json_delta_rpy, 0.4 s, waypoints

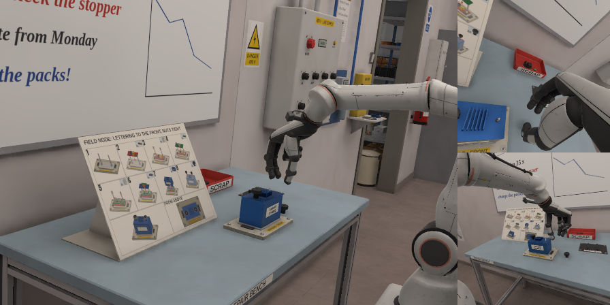R 546 -62 135, -1 -1 -100, 89 -45 -1, 41, tips 22 35 177, 34 97 178, 9 98 177, -14 57 94, -31 56 85. Base. Camera -67 1358 513, 48 -85 -21, -85 -51 10

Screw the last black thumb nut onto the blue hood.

{"arm": {"position": {"x": -0.5, "y": -67.5, "z": -50.5}, "rotation": {"roll": 0.0, "pitch": -0.6, "yaw": 26.7}, "thumb": {"thumb_x": -0.1, "thumb_y": -0.6, "thumb_z": -0.4}, "index": {"index_x": -0.2, "index_y": 0.4, "index_z": 0.5}, "middle": {"middle_x": 0.0, "middle_y": 0.1, "middle_z": 0.0}, "ring": {"ring_x": 0.0, "ring_y": 0.1, "ring_z": 0.0}, "little": {"little_x": 0.2, "little_y": 0.0, "little_z": 0.1}}, "base": {"forward": 0.2, "left": 0.0, "turn_left": 0.0}}
